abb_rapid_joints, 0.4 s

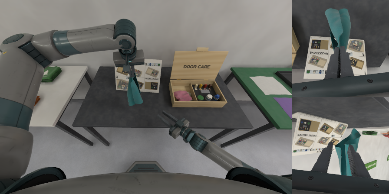R joints -8 44 -40 126 -14 -16 47, 464 -106 146, 74 64 -23, -63 77 9, 39. L joints 91 26 -82 116 74 -100 96, 593 79 382, 35 5 -93, -16 99 -1, 3. Torso joints 851. Base. Head 0 52. Camera 130 -1 769, 61 0 -79, 0 -100 0
T_ROB_R: MoveAbsJ [-8.0,44.1,-39.5,126.2,-14.0,-16.0,46.6], vmax, fine, tool0;
T_ROB_R: g_MoveTo 39.5;
T_ROB_L: MoveAbsJ [91.5,26.5,-82.1,116.5,73.8,-99.5,96.4], vmax, fine, tool0;
T_ROB_L: g_MoveTo 2.6;
Set_torso [851.0];
Set_base [0.0,0.0,0.0];
Set_head [0.0,51.9];

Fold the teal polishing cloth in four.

T_ROB_R: MoveAbsJ [-5.5,44.1,-43.5,124.8,-16.4,-13.3,43.6], vmax, fine, tool0;
T_ROB_L: MoveAbsJ [92.3,24.8,-83.2,114.1,74.9,-100.3,100.7], vmax, fine, tool0;
T_ROB_L: g_MoveTo 3.7;
Set_base [-0.1,0.0,0.0];
